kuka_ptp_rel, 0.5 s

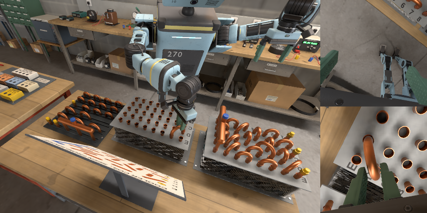R joints 106 9 -90 56 -91 89 -66, 602 -68 203, 0 1 -100, -92 -39 0, 22. L joints 142 60 -95 104 114 -110 48, 409 331 440, 0 0 -100, 0 -100 0, 110. Torso joints 474. Base. Camera 1027 -200 705, -74 6 -67, 4 100 5

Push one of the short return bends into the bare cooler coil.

R: PTP_REL {A1 2.85, A2 15.69, A3 1.69, A4 24.60, A5 1.84, A6 3.37, A7 12.85}
R: GRIP(36.3)
L: PTP_REL {A1 -0.02, A2 0.02, A3 -0.01, A4 -0.06, A5 -0.03, A6 0.00, A7 -0.08}
